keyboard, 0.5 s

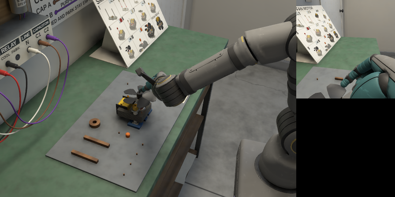R 10 594 785, -60 69 41, 55 -3 84, 14, tips 12 21 104, 13 58 105, 6 37 61. Base. Camera 1608, 2 63 77, 100 -3 0

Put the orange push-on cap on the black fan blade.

> a23 f20 s81 k1 q13 j2 middle 0 0 1
